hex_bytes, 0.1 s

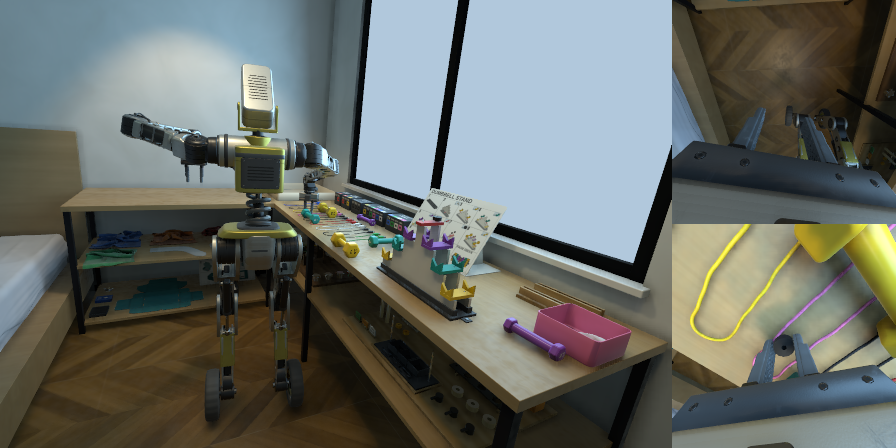R -132 456 1957, 0 100 0, 99 0 -15, 26. L -675 260 1638, 0 100 0, 99 0 16, 52. Base. Camera 471, 2 25 97, 100 -8 0

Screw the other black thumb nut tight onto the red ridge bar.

8008007CA800800800FFC800800800800800800877800800800
